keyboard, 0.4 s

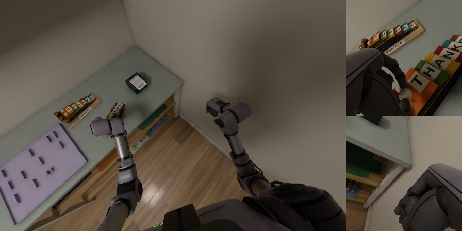R 214 638 272, 0 100 0, -43 0 90, 0, tips 21 44 80, 20 48 125, 5 43 75, -11 40 66, -27 37 60. L -414 706 205, 0 100 0, 87 0 -50, 7, tips 15 -30 108, 22 -60 109, 5 -45 65, -12 -41 58, -28 -39 52. Base. Head -17 69. Camera 784, 0 93 36, 100 0 0

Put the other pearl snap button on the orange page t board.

L> f19 x7
